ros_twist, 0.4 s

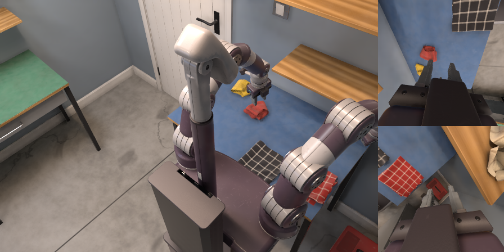R 538 -261 1094, 45 8 -89, 80 -48 37, 38. L 498 204 1037, 20 7 -98, -95 27 -17, 40. Base. Camera -378 -339 2066, 41 50 -76, 69 -71 -9

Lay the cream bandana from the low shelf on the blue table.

right_twist: {linear: {x: 0.045, y: -0.069, z: 0.071}, angular: {x: -0.21, y: -0.36, z: 0.43}}
right_gripper: {position: 0.035}
left_twist: {linear: {x: 0.000, y: -0.001, z: 0.000}, angular: {x: 0.00, y: 0.00, z: 0.00}}
left_gripper: {position: 0.040}
cmd_vel: {linear: {x: 0.000, y: 0.000}, angular: {z: 0.000}}
